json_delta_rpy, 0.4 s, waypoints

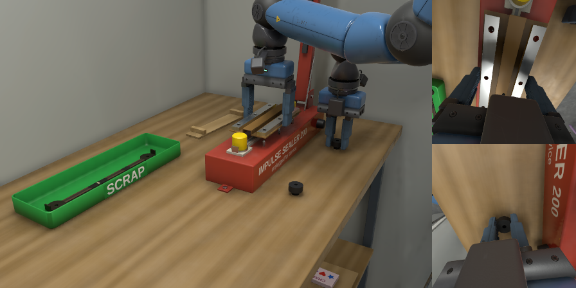R 406 -77 17, 0 0 -100, 100 2 0, 25. L 529 49 98, 0 0 -100, -100 -2 0, 83. Camera 122 881 428, 50 -77 -40, -84 -54 -1

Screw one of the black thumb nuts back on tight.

{"right": {"position": {"x": 0.5, "y": -0.2, "z": 0.2}, "grip": 0.00}, "left": {"position": {"x": -0.2, "y": 0.1, "z": -4.0}, "rotation": {"roll": 0.4, "pitch": 0.1, "yaw": -0.2}, "grip": 0.82}}
